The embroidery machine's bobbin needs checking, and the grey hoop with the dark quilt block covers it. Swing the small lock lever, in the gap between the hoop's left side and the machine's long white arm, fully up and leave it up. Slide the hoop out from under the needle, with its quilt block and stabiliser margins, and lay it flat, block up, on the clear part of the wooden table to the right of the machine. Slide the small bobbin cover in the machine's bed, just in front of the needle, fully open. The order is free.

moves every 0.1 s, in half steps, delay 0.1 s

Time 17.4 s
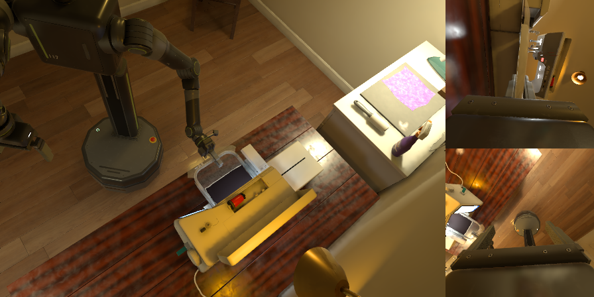C562 R405682331500600500401500512110e376654393 L547813389561500421500400500012e502764486

L470496539
L466496546
L464496547
L465498544
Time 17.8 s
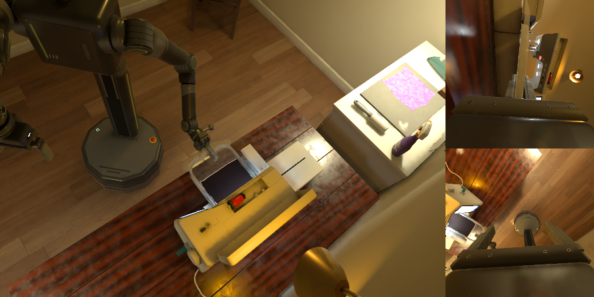C562 R405682331500600500401500512110e376654393 L540813397561501421500400500012e498763493

Re501498504 L473498536500500500500
L481498526
L490500515499500499500
L496504504497500497500
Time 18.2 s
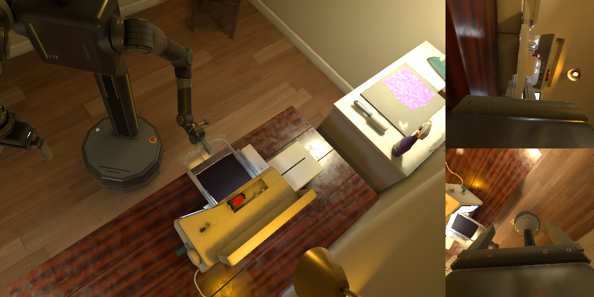C562 R405682331500600500401500512110e376653393 L535813404561501421500400500012e493762500

L497502500497500497500
L499500501
L499496501
L499494501500500500500
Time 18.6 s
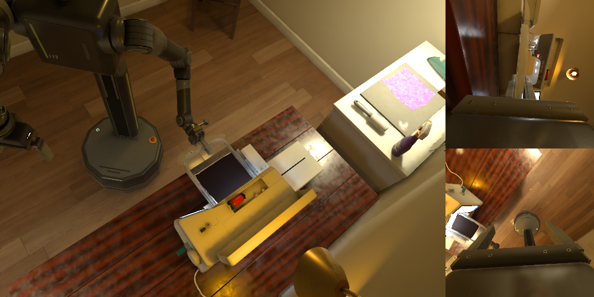C562 R405682331500600500401500512110e376654393 L535813404561499421499400501012e492762499

L498492504501500501500
L497494506
L493496510500500500500
L490496512
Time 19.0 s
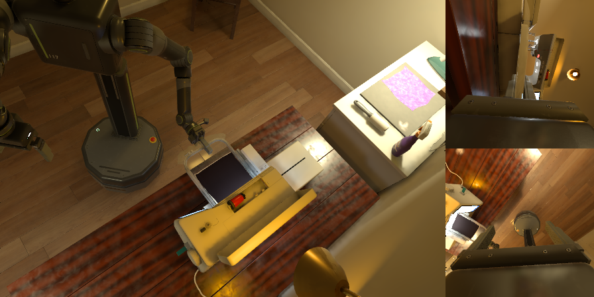C562 R405682331500600500401500512110e376654393 L535813404561500421500400500012e493762500

L488496517
L488496517
hold
L497498503
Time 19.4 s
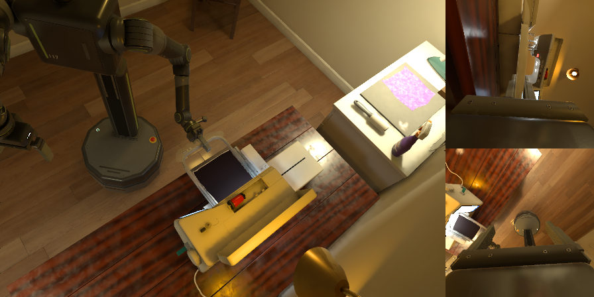C562 R405682331500600500401500512110e376654393 L532812407561501421501400499012e491761503

L499498501
hold
hold
L491498511
L481498526
